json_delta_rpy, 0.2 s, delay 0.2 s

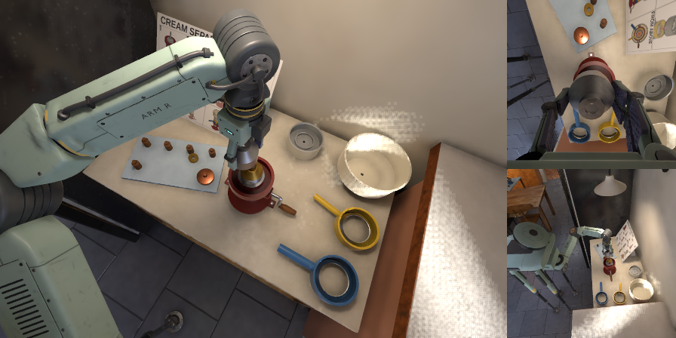R 680 128 253, 0 1 -100, 100 0 0, 67. Base. Camera 473 -26 690, 38 23 -90, 58 -81 4

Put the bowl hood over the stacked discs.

{"arm": {"position": {"x": 0.5, "y": -2.2, "z": -5.4}, "grip": 0.49}}
